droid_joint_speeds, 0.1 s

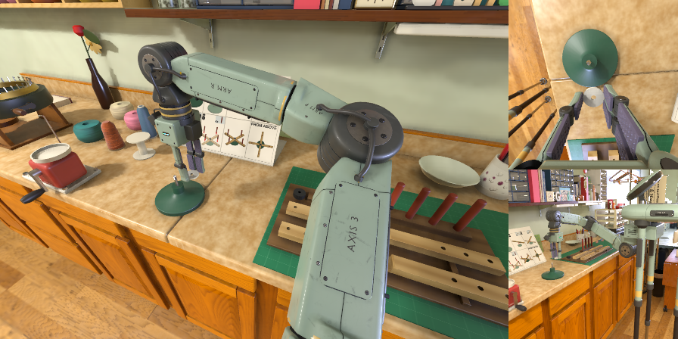R joints 7 115 -77 92 -63 101 5, 574 346 117, -1 -1 -100, 100 -7 -1, 33. Torso joints 618. Base. Camera 236 33 446, 74 30 -61, 38 -93 0

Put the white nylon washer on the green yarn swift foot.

[-0.46, -0.02, -0.17, -0.39, -0.09, 0.04, -0.20, 0.80, 0.000, 0.000, 0.000, 0.00]
